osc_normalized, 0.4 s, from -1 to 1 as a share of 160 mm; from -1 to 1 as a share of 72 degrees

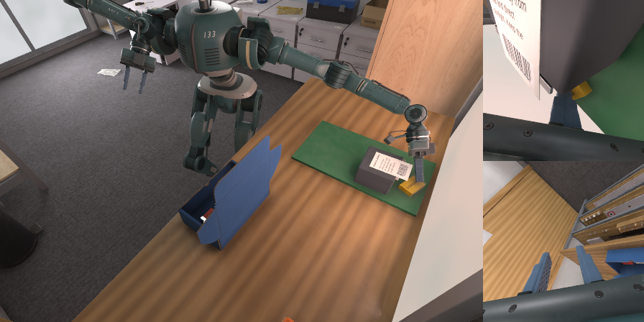R 388 -122 1080, 71 0 -70, -50 71 -50, 40. L 281 862 865, 69 29 -66, -71 16 -68, 0. Base. Camera 999 574 1587, -61 -30 -74, -38 92 -6

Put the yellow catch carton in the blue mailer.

[0.000, 0.000, 0.000, 0.000, 0.000, 0.000, 0.27, -0.098, 0.020, -0.013, 0.000, 0.000, 0.000, 0.97, 0.000, 0.000, 0.000]
